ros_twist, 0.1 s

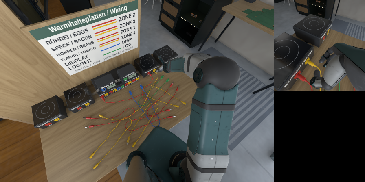R 513 450 905, -20 55 -81, 94 -14 -33, 14, tips 17 27 106, 17 68 108, 6 44 75. Base. Head 42 62. Camera -12 216 1579, 35 31 -88, 67 -75 0

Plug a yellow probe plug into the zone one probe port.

twist: {linear: {x: -0.202, y: 0.010, z: 0.047}, angular: {x: 0.05, y: -0.32, z: 0.58}}
gripper: {position: 0.014}
thumb: {thumb_x: 0.000, thumb_y: 0.000, thumb_z: 0.000}
index: {index_x: 0.000, index_y: 0.000, index_z: 0.000}
middle: {middle_x: 0.000, middle_y: 0.000, middle_z: 0.000}
cmd_vel: {linear: {x: 0.000, y: 0.000}, angular: {z: 0.00}}
head: {pan: 0.00, tilt: 0.00}
